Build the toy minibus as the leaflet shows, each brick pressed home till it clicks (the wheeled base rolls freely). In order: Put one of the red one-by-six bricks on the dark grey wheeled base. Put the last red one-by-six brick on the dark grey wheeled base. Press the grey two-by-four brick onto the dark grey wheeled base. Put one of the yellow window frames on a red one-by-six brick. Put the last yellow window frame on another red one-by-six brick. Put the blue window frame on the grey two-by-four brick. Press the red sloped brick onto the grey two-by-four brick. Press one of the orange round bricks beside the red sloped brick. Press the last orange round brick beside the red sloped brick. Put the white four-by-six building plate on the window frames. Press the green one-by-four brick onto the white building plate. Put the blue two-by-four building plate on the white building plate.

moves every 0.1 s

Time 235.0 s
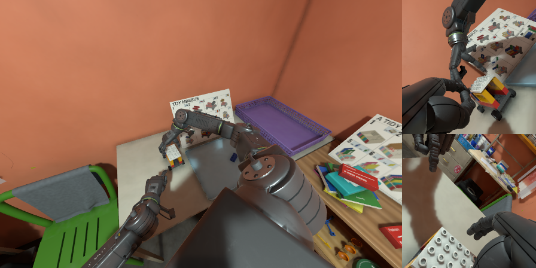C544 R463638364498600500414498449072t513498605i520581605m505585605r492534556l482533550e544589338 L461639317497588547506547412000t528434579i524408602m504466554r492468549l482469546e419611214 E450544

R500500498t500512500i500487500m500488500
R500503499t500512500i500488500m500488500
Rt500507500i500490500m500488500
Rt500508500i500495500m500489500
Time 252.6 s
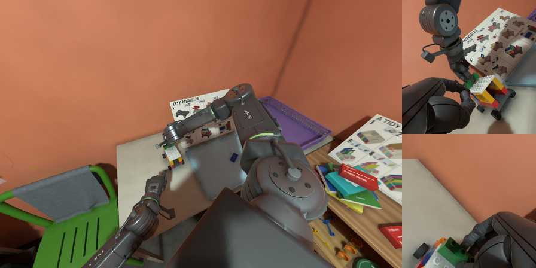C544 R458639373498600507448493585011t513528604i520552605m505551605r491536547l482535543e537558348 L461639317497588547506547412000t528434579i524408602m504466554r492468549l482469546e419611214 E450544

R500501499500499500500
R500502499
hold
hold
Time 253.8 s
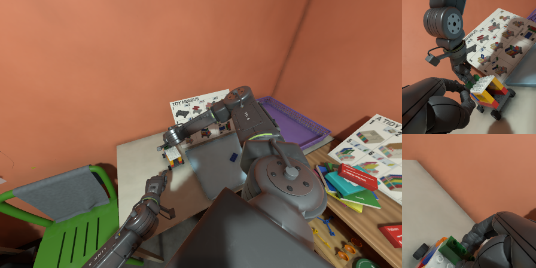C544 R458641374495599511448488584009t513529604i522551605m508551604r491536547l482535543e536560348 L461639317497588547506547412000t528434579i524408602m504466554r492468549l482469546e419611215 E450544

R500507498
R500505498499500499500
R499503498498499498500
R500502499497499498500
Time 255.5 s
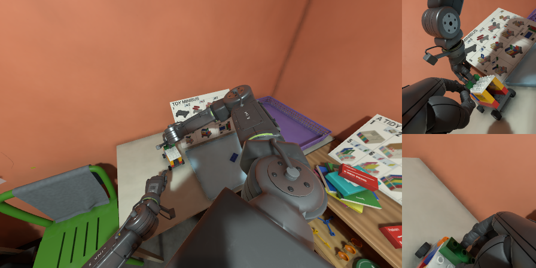C544 R458641373498600506447493585014t512526604i521553605m503552604r491536547l482535543e536559348 L461639317497588547506547412000t528434579i524408602m504466554r492468549l482469546e419611214 E450544

R501497499t500498500i500503500m500503500
R500493500498500499500t500497500i500503500m500504500
R500489500496500498500i500502500m500502500e496489501
R500486500495500497500t500498500m501501500r500500501l500498502e496486501
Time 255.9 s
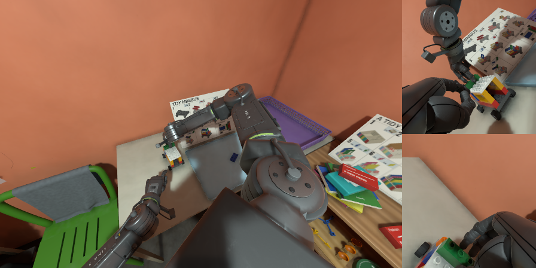C544 R458639373499600504447496585020t512523604i521556605m503556605r491536547l482535543e536558348 L461639317497588547506547412000t528434579i524408602m504466554r492468549l482469546e419611214 E450544

R500485499494500497500t501499500r500498505l500499502e497487501
R501487496494500497500m502500501r500499504l501498505e499490500
R503490494l500499503e502495500
R505495491r500498503
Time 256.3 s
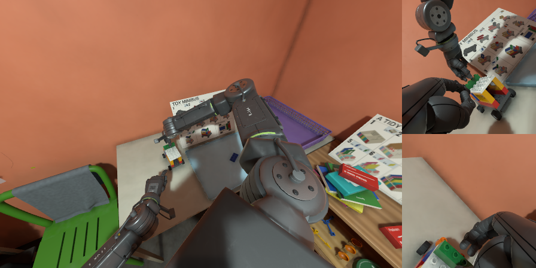C544 R459635373502600499447502585020t513523604i520556605m505556605r491535551l482533547e537554348 L461639317497588547506547412000t528434579i524408602m504466554r492468549l482469546e419611214 E450544

R506498489r500498503l500500501
R504502491r500499503l500500501
R503505494l501500501
R501507497l500500501
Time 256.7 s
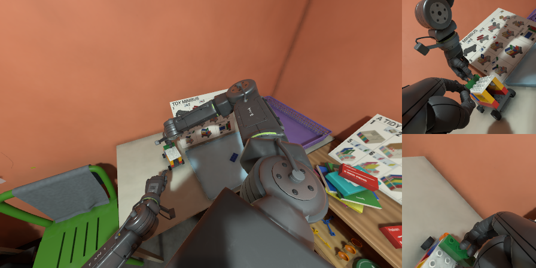C544 R460636370502600498447503585020t513523604i520555605m505555605r491533554l482533548e538554348 L461639317497588547506547412000t528434579i524408602m504466554r492468549l482469546e419611214 E450544

R501507498r500501501l500500501
R501509498i500501500m500501500l500500501
R501510499i500502500m500502500
R501510499499500499500i500504501m500503501l501500501
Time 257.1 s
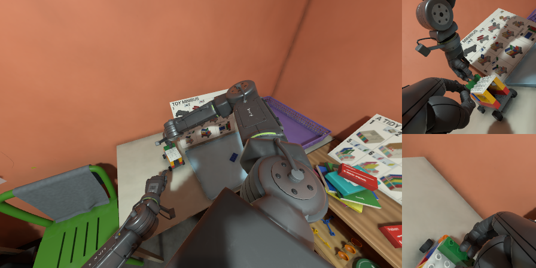C544 R459637371501600499447502585017t513523604i520552603m505553604r492534555l482533549e537555349 L461639317497588547506547412000t528434579i524408602m504466554r492468549l482469546e419611215 E450544

R501508499m500504501
R501505499i500507503m500506502
R501501499i500508503
R502498499m501506503
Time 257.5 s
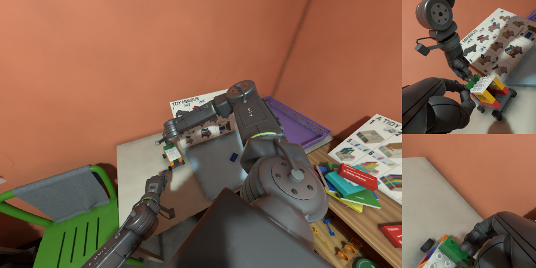C544 R459636371501600498447502585020t513523604i519554605m505557605r492534555l482533550e537555349 L461639317497588547506547412000t528434579i524408602m504466554r492468549l482469546e419611215 E450544

R502496499i501508502
R502495499
R501494499
R500494498i500497499m500499500
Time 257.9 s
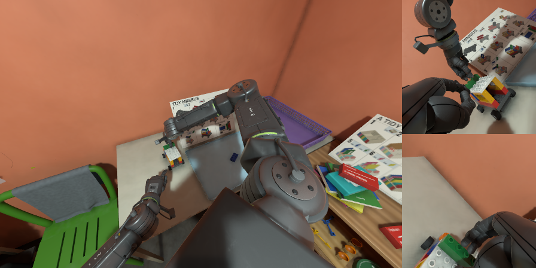C544 R460635370502600498447503585025t513523604i520561606m506560607r492534555l482533550e539554348 L461639317497588546506547412000t528434579i524408602m504466554r492468549l482469546e419611214 E450544

R500495498i500495499m500497499
hold
hold
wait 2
Rt500496501i500505501m499496498
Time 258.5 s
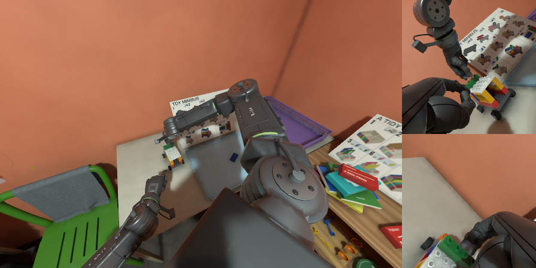C544 R460634370502600498447503585021t513523604i520556605m506557606r492534555l482533550e539554348 L461639317497588547506547412000t528434579i524408602m504466554r492468549l482469546e419611214 E450544

Rt500487502i498516502m498486488
Rt500475501i497526501m499482474
Rt500472499i495527498m500484464
Rt500478497i495518496m501493470
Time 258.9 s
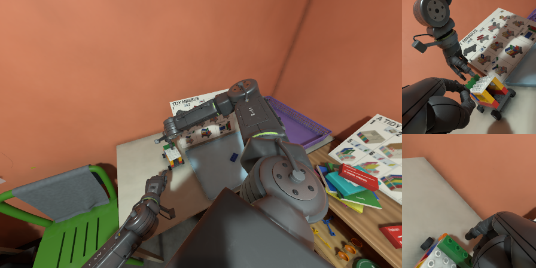C544 R460634370502600498447503585045t513501606i517581607m504538581r492534555l482533550e539554348 L461639317497588547506547412000t528434579i524408602m504466554r492468549l482469546e419611214 E450544

Ri495508497m501498485
Rm500499495
Rm500500497
R502499499t500503501i499497501
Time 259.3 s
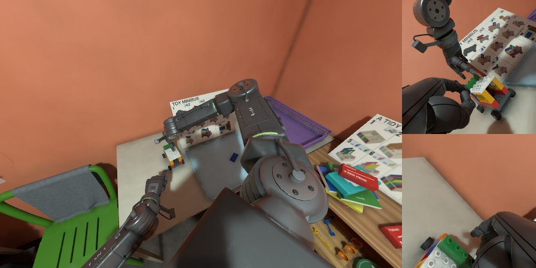C544 R460634370502600498447503585059t512490603i513586605m505536565r492534555l482533550e539554348 L461639317497588547506547412000t528434579i524408602m504466554r492468549l482469546e419611214 E450544

R511497499503498502500t500508501i500491496
R523496499507497504500t500511497i500488491
R538496498512495507500t500512492i500490488
R549497497516493509500t500511488i500491489
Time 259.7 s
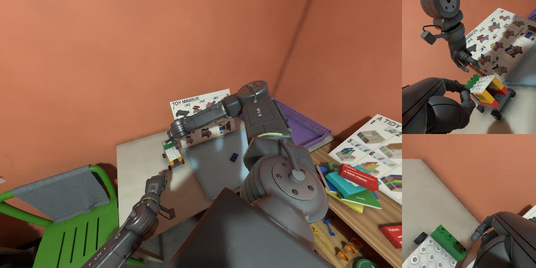C544 R468633371498600506444494583039t513503600i512572596m505537563r492534555l482533550e547555347 L461639317497588547506547412000t528434579i524408602m504466554r492468549l482469546e419611214 E450544

R558499496519492509500t501510489i501490494
R563500496521491507500t501511493i501496497
R567502497521490504500t500504497i500498499
R569504497519489501500t500502499i500498500
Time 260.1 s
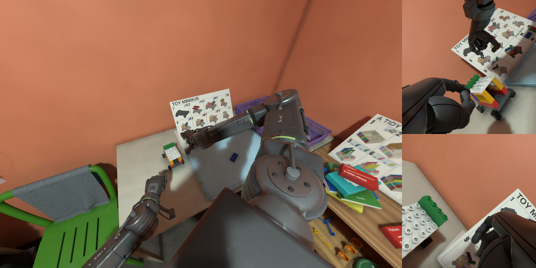C544 R486633371489596527438472573026t513513591i513566591m505537563r492534555l482533550e568558339 L461639317497588547506547412000t528434579i524408602m504466554r492468549l482469546e419611214 E450544

R572507498515489497500t500500499i500499500
R573509499510489493500t500506499i501495499m500500499r500500499l500500499
R573511500504490490500t500502500i500499500r500499500l500500501
R572512501499492489500t500503500i501496499r500500499l500499500
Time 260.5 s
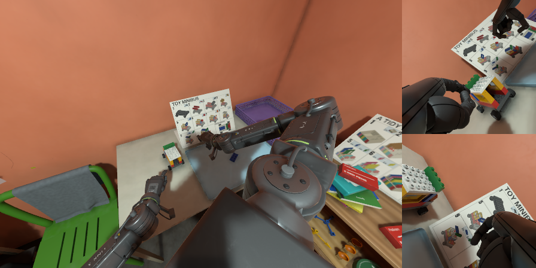C544 R509636372492593535428470562021t513516591i514562591m505537562r492534555l482533550e586557327 L461639317497588547506547412000t528434579i524408602m504466554r492468549l482469546e419611214 E450544

R571514501493493489500t500507498i501491497m500500498r500500498l500500499
R570516502489494491500t500499500i500499500m500500501r500501500l501500500
R569520503485494493500t500498500i499503501m500500501r500500501l500500501
R568525503482494495500l500500501
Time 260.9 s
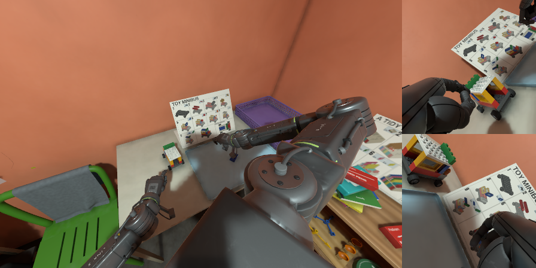C544 R531642372499597523421485559020t513516590i514561591m505537562r492534555l482533550e594552318 L461639317497588547506547412000t528434579i524408602m504466554r492468549l482469546e419611214 E450544

R564531503482493497500
R558537503483493499500
R547541502486494501500
R535541500490496501500
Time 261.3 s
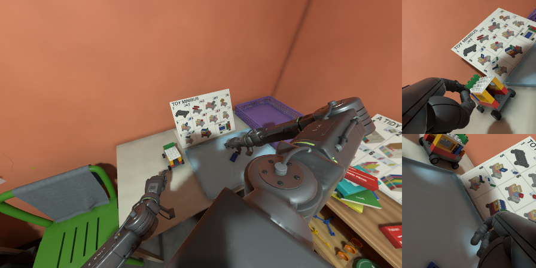C544 R549654373498600506417495555022t513515590i514563591m505537562r492534555l482533550e594553318 L461639317497588547506547412000t528434579i524408602m504466554r492468549l482469546e419611214 E450544

R521535499e489522512
R511527499498499500500e485512517
R505517499
hold
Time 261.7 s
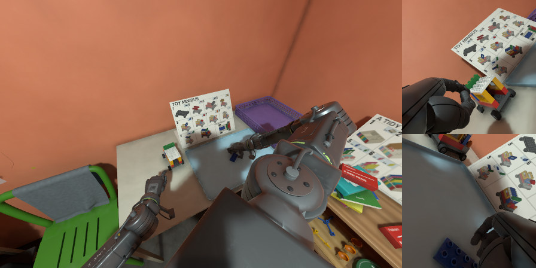C544 R553664373498600502416497554022t513515590i514563591m505537562r492534555l482533550e590559322 L461640317497588547506547412000t528434579i524408602m504466554r492468549l482469546e419611214 E450544

hold
hold
R500499499
hold
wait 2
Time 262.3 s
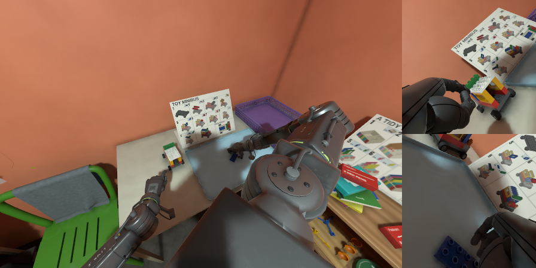C544 R553664373498600502416497554022t513515590i514563591m505537562r492534555l482533550e589559323 L461640317497588547506547412000t528434579i524408602m504466554r492468549l482469546e419611214 E450544

R500504498499499500500
R499510498
R499513498
R498513499
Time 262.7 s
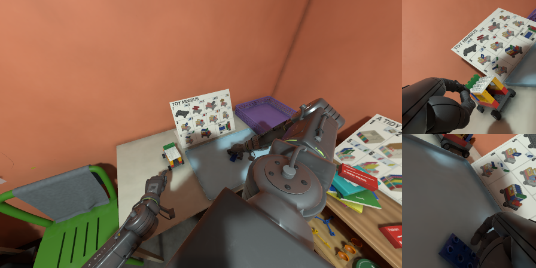C544 R553667373498600501416497553022t513515590i514563591m505537562r492534555l482533550e586559326 L461640317497588547506547412000t528434579i524408602m504466554r492468549l482469546e419611214 E450544

R499509499
hold
hold
hold
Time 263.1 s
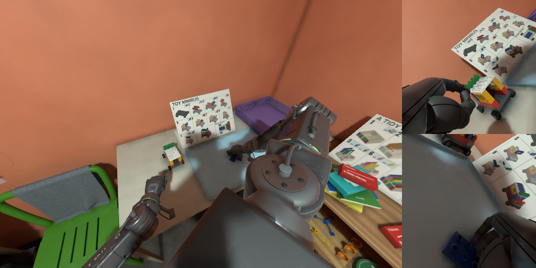C544 R553669373498600501416497553022t513515590i514563591m505537562r492534555l482533550e583560330 L461639317497588547506547412000t528434579i524408602m504466554r492468549l482469546e419611214 E450544

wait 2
Rt501504501i501496501
hold
Ri501495501
Rt500503500i500495500
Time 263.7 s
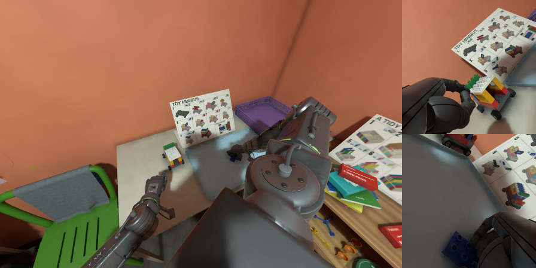C544 R553669373498600501416497554017t514518590i514559592m505537562r492534555l482533550e583560330 L461640317497588547506547412000t528434579i524408602m504466554r492468549l482469546e419611214 E450544

Rt500502500i500497499
Rt501508498i501491497m500500498r500500498l500500498
Rt502515495i503486493m500500497l501500498
Rt502516495i503485493r500500497
R500499499t502517494i503484492m500500497l501501498
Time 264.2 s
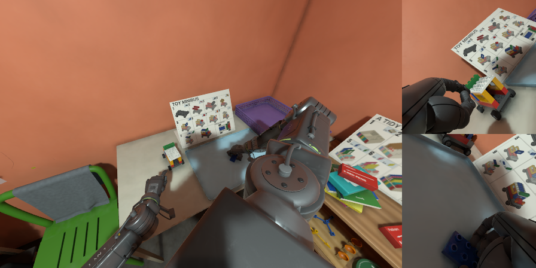C544 R553669373498600501416497554016t514519590i515558591m505537560r492534553l482533548e582560330 L461639317497588547506547412000t528434579i524408602m504466554r492468549l482469546e419611214 E450544

R500497499m500500497r500500498l501500498
R500494499i502483492r500500498
R500491499m500500497r500500498l500500498
R500489499
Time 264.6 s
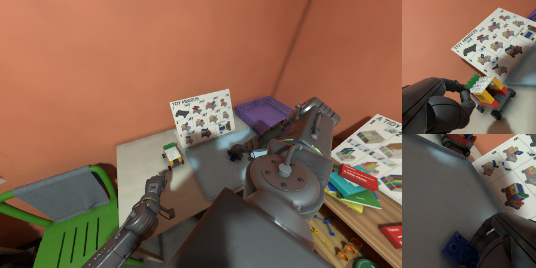C544 R553667373498600501416498553016t514519591i514558591m505537556r492534551l483533546e584559328 L461639317497588547506547412000t528434579i524408602m504466554r492468549l482469546e419611214 E450544

R500489499t501518493m500500498r500500498l500500498
R500491499m500500498r500500498l500500498
hold
hold
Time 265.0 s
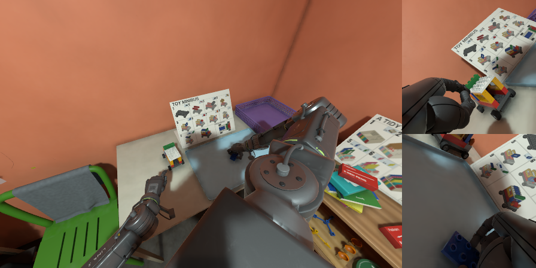C544 R553665373498600501416498554016t514519591i514558591m505537554r492533549l482533544e586558326 L461639317497588547506547412000t528434579i524408602m504466554r492468549l482469546e419611214 E450544

Rm500501499r500501499l500501499
hold
hold
hold
Rm500500499r499501499l500501500
R500499498
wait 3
Re497498505
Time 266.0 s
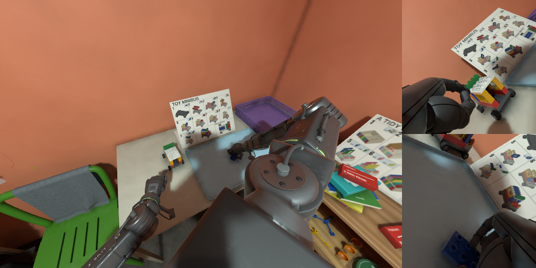C544 R553665373498600501416497554016t514519591i514558591m505538552r491535547l482535543e586558326 L461639317497588547506547412000t528434579i524408602m504466554r492468549l482469546e419611214 E450544

hold
Re494497508
hold
Re493497507 Le501500501
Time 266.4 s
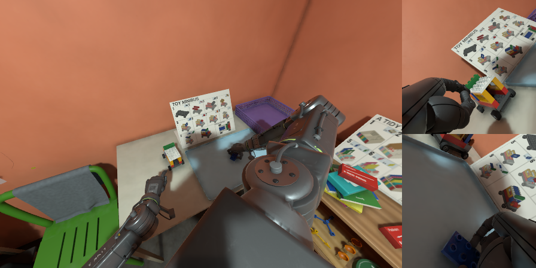C544 R553665372498600501416498553016t514519591i514558591m505538552r491535547l482535543e585557327 L461640317497588547506547412000t528434579i524408602m504466554r492468549l482469546e419611214 E450544

R499499499
Rt500518492i503484493r500501499e493498506 Le500501502
hold
hold
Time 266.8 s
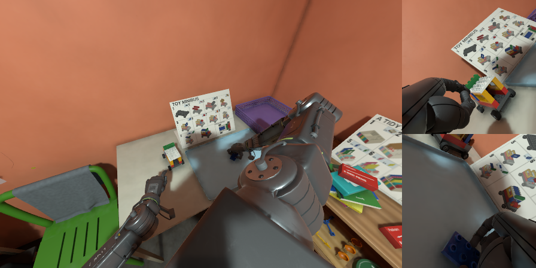C544 R552665373498600501416498554016t514519591i514558592m505538552r491536547l482535543e583556329 L461640317497588547506547412000t528434579i524408602m504466554r492468549l482469546e419611214 E450544

Re495498505 Le500500501
hold
hold
Re494499505 Le500500500
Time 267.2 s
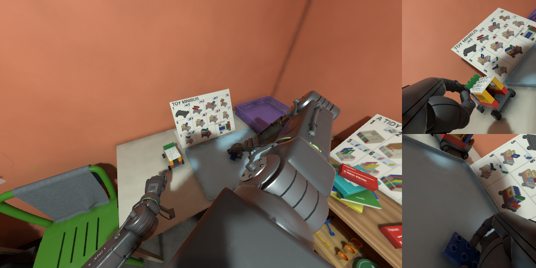C544 R552665373498600501416498553016t513519591i514559592m505538552r491536547l482535543e582555330 L461639317497588547506547412000t528434579i524408602m504466554r492468549l482469546e419611214 E450544

hold
hold
R498487498501499500500e492486506 Le500500500
R493475497502498500500
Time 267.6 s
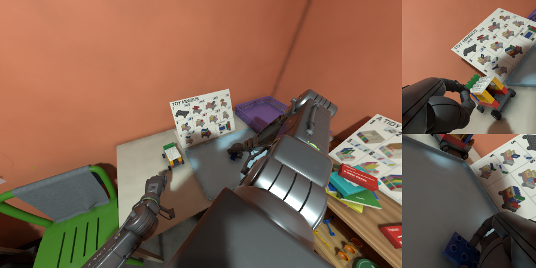C544 R552664373498600502416497554016t513519591i514559592m505538552r491536547l482535543e581554331 L461639317497588547506547412000t528434579i524408602m504466554r492468549l482469546e419611214 E450544

R481461495505493498500
R467455493508488498500
R457456491512484497500
R452463490514482497500
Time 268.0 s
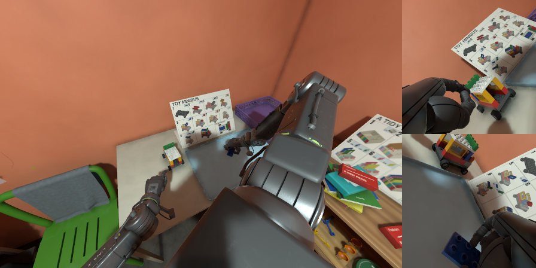C544 R546654372499600507412496547016t513519591i514559592m505538552r491536547l482535543e578542332 L461639317497588547506547412000t528434579i524408602m504466554r492468549l482469546e419611214 E450544

R450470489515481497500
R449476489516480498500
R446480489515479499500
R443483489514478500500
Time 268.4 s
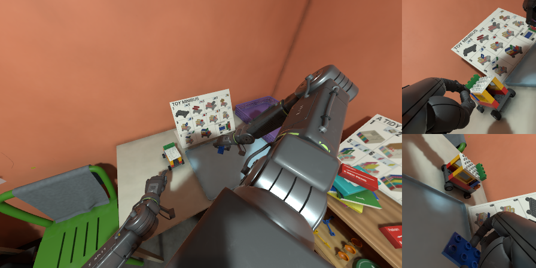C544 R528643370499597526403493524016t513519591i514559592m505538552r491536547l482535543e581539329 L461639317497588547506547412000t528434579i524408602m504466554r492468549l482469546e419611214 E450544

R439485488511477500500
R436487488508476500500
R433489489504475499500
R431491489499475498500
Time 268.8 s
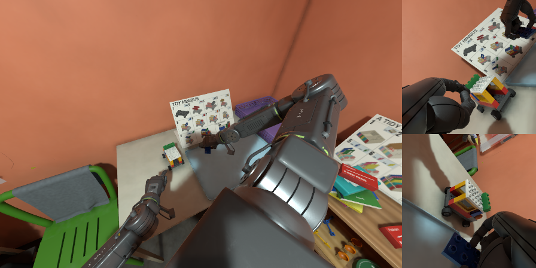C544 R509640367492594534400492498016t513519591i514559592m505538552r491536547l482535543e581546331 L461639317497588547506547412000t528434579i524408602m504466554r492468549l482469546e419611214 E450544

R432492490494476496500
R435494491490477495500
R439495492488479493500e466557516
R444498493486481492500
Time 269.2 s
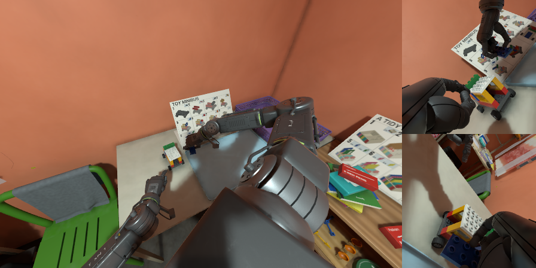C544 R488638365490597523404496473016t513520591i514559592m505538552r491536547l482535543e575563335 L461639317497588547506547412000t528434579i524408602m504466554r492468549l482469546e419611214 E450544

R447499494486482490500
R450501494486482489500
R454503494487484490500t502516493i504482491
R460506494489486491500e439526510
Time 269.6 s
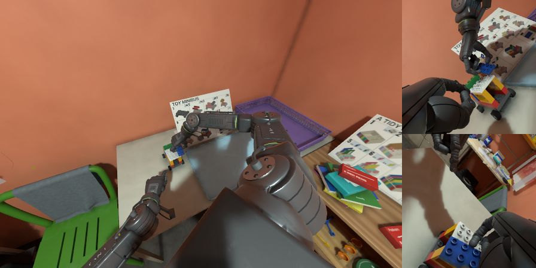C544 R472639363498600507411501455015t513520590i515559592m505538552r491536547l482535543e557578340 L461639317497588547506547412000t528434579i524408602m504466554r492468549l482469546e419611214 E450544

R470508495492489493500e450516507
R480510496495493495500
R489507497498496497500
hold
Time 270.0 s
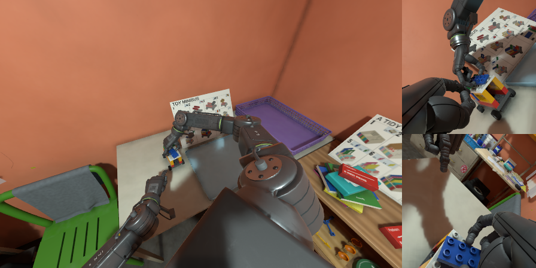C544 R465642362504600499415503447015t513520591i520558593m505538552r491536547l482535543e544583341 L461639317497588547506547412000t528434579i524408602m504466554r492468549l482469546e419611214 E450544

hold
hold
Rt503516493
hold
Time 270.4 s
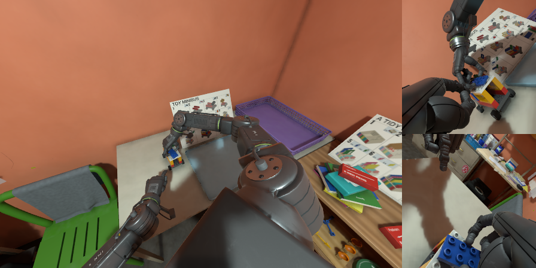C544 R464642362504600499416503446015t513520591i520558593m505538552r491536547l482535543e543583342 L461639317497588547506547412000t528434579i524408602m504466554r492468549l482469546e419611214 E450544

hold
hold
hold
R501500500496505500500t504516492
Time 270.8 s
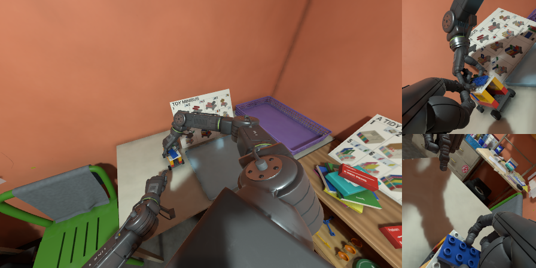C544 R464642362504600499416503446015t514520591i520558593m505538552r491536547l482535543e543583342 L461639317497588547506547412000t528434579i524408602m504466554r492468549l482469546e419611214 E450544

R501501501492509500500
R501501502490512499500
R501500502490512499500
R501500501492510500500
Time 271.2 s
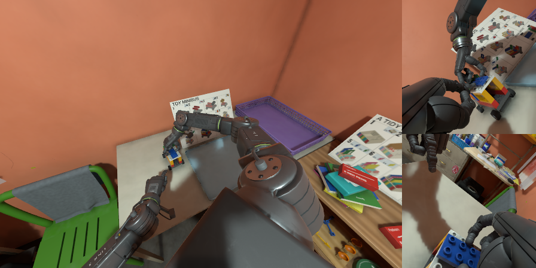C544 R464643362504599488410499457015t515520591i520558593m505538552r491536547l482535543e543584341 L461639317497588547506547412000t528434579i524408602m504466554r492468549l482469546e419611214 E450544

R501500500495508500500
hold
R501501499t504516493i497482490
R500502499
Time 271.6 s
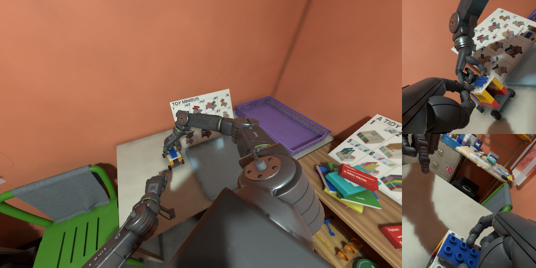C544 R465643362504599485408497462016t516520591i515559593m505538552r491536547l482535543e544584341 L461639317497588547506547412000t528434579i524408602m504466554r492468549l482469546e419611214 E450544

R500503499
Rt502517492i503484492
hold
hold
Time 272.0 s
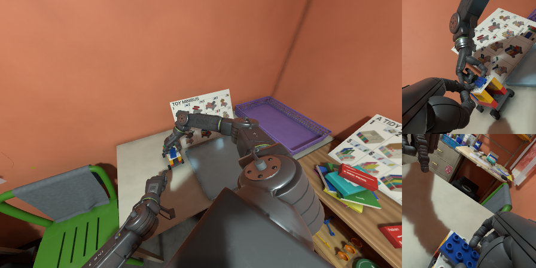C544 R464643363503599485408497462016t517519591i514558592m505538552r491536547l482535543e543584341 L461639317497588547506547412000t528434579i524408602m504466554r492468549l482469546e419611214 E450544

R501501498t501514494i502487494
R501500498t501512495i502489495
Rt500510496i501490496
Rt500509496i501491497
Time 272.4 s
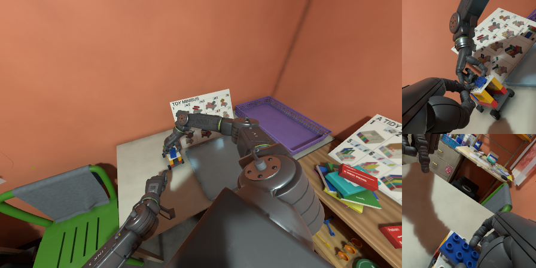C544 R465643362503599485408497462016t517519591i514558592m505538552r491536547l482535543e543584341 L461639317497588547506547412000t528434579i524408602m504466554r492468549l482469546e419611214 E450544

R500500499500500500500t499508496i501492497
Rt499507497i501493498
hold
R500500498
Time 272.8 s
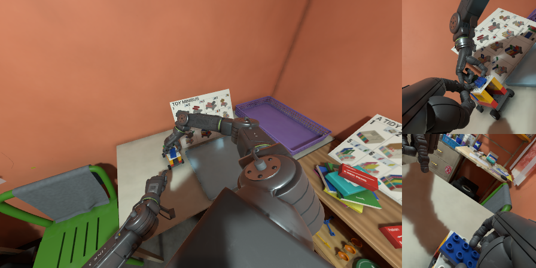C544 R464643363503599484408497462016t517519591i514558592m505538552r491536547l482535543e543584341 L461639317497588547506547412000t528434579i524408602m504466554r492468549l482469546e419611214 E450544

Rt499506498i501493498
hold
R501499498i501494498
R500498499500499500500t499506498
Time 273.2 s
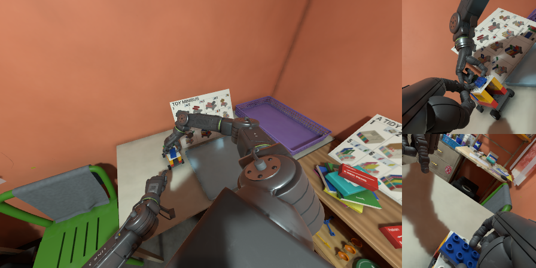C544 R465643362503599484408497462016t517519591i514558592m505538552r491536547l482535543e543584341 L461639317497588547506547412000t528434579i524408602m504466554r492468549l482469546e419611214 E450544

R500497499499494500500
R499497499499488500500t499506498
R498498499499484501500
R498499499500483501500e477499503
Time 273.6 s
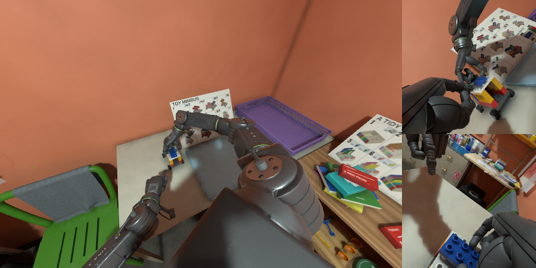C544 R464643362505599484413496451016t516519591i514558592m505538552r491536547l482535543e540585341 L461639317497588547506547412000t528434579i524408602m504466554r492468549l482469546e419611214 E450544

R498499499500484501500
R499499499500486500500
R499499499499490500500e484495502
R500499499500493500500t499505498
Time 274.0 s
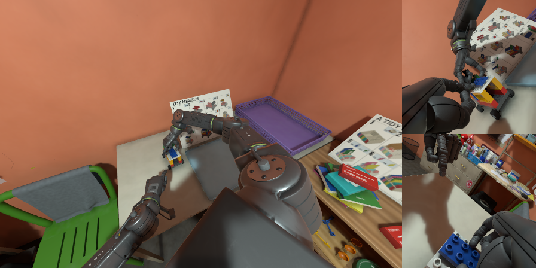C544 R464643363507598484421495439016t516519591i514559592m505538552r491536547l482535543e535584342 L461639317497588547506547412000t528434579i524408602m504466554r492468549l482469546e419611214 E450544

R500500499500496500500
Re495495502
R500502499
R500502499
